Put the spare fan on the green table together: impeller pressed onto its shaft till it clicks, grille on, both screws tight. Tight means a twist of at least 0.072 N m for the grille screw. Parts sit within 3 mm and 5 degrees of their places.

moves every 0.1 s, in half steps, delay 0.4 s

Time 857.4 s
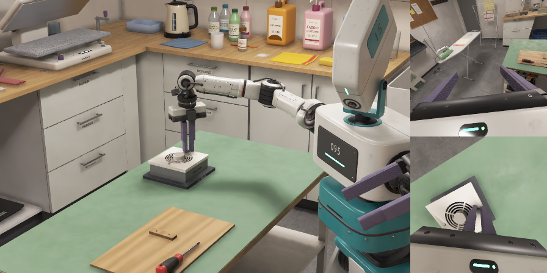C522 R478735804500600500580500561014e552678795 L567647522412546494498509600128e655685540

R500500502500384500500
R500500502500384500500
R500500500498384500500
R498500498498384500500
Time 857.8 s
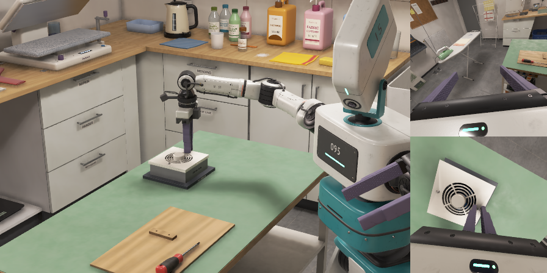C522 R478735804500600500503500600014e552678795 L567647522412546494498509600128e655685540

R498500498500384500500
R500498500500384500500
R502500500500384500500
R500500500500384500500
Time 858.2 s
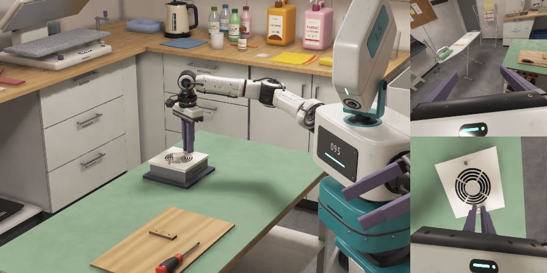C522 R478736805500600500424500565014e552678795 L567647522412546494498509600128e655685540

R500500500500384500500
R500500500500384500500
R500500502500384500500
R500500500500384500500
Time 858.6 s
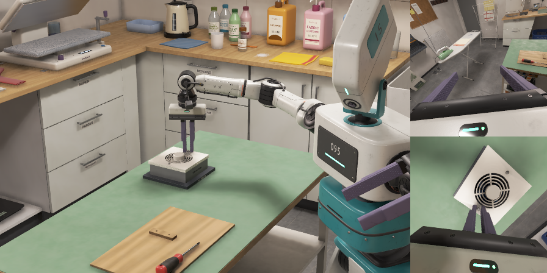C522 R478735805500600500402500481014e552678795 L567647522411546494498509600128e655685540

R500500500500410500500
R500500500502458500500
R500500500502490500500
hold
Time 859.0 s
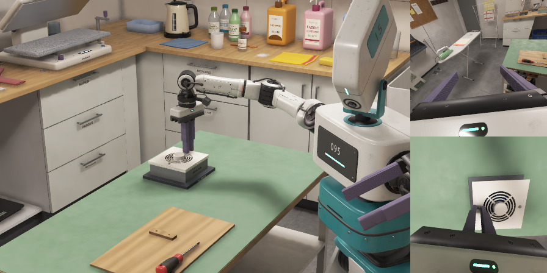C522 R478735805500600500453500412014e552678795 L567647522412546494498509600128e655685540

hold
R500500500500500500486
hold
hold
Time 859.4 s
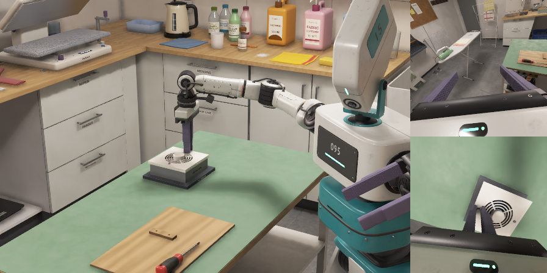C522 R478735805500600500470500405014e552678795 L567647522412546494498509600128e655685540

hold
R500500500498528500500
R500500500498574500500
R500500500500606500500
R500500500500614500500
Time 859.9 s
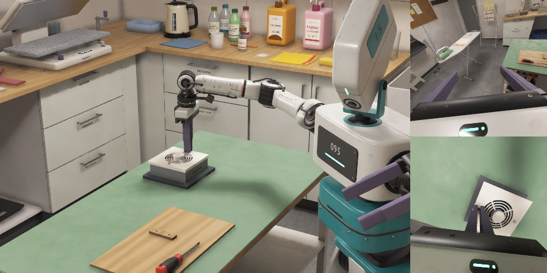C522 R478735805500600501470501404007e552678795 L567647522412546494498509600128e655685540

R500500500500616500500
R500500498500616500500
R500500498500616500500
R500500498500616500500
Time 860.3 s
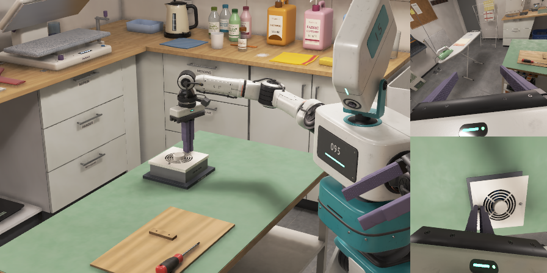C522 R478735805500600500415500447007e552678795 L567647522412546494498509600128e655685540

R500500498500616500500
R500500498500616500500
R498500498500616500500
R498500500500616500500
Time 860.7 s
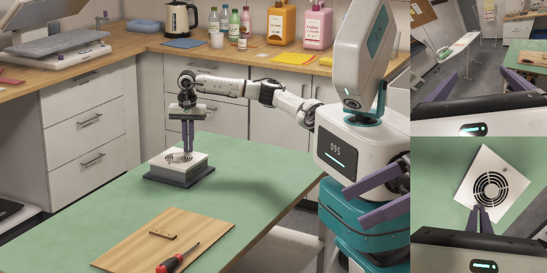C522 R478735805500600500405500533007e552678795 L567647522412546494498509600128e655685540

R498500500500616502500
R498500500500616502500
R498500500500616500500
R498500500500616500500
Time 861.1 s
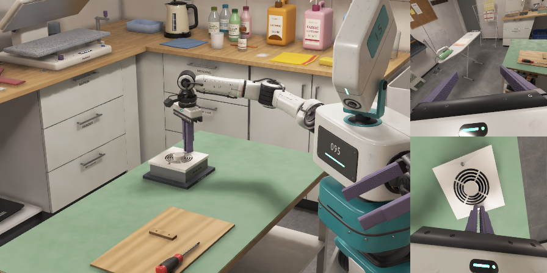C522 R478735805501600500466500594007e552678795 L567647522411546494498509600128e655685540

R498500500500616502500
R498500500500616502500
R498500500500616500500
R498500500500616500500
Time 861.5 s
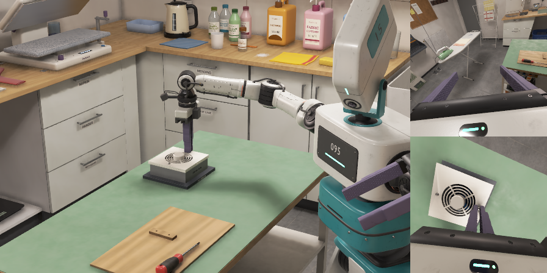C522 R478735804500600500552500586007e552678795 L567647522411546494498509600128e655685540

R498500500500616500500
R500500502500616500500
R500500502500616500500
R500500500500616500500
